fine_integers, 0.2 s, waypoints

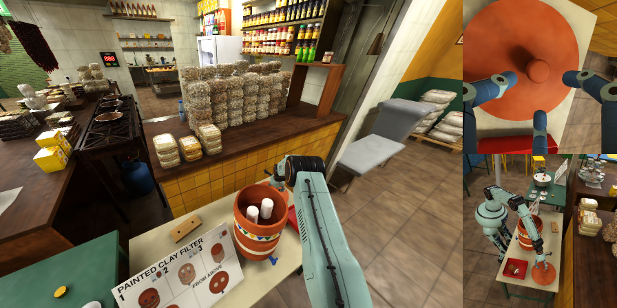R 612 -374 109, 34 -25 -91, -14 -97 21, 60, tips 0 -38 146, 33 19 146, -32 19 147. Base. Camera 51 177 889, 76 -31 -58, -38 -92 0
61212,-37373,10930,28521,-1502,5233,5952,0,-3789,14637,3286,1880,14646,-3239,1896,14701,0,0,0

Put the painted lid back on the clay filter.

62341,-38049,8931,28540,-1378,5250,5931,0,-3785,14707,3243,1836,14623,-3237,1884,14708,7,24,4
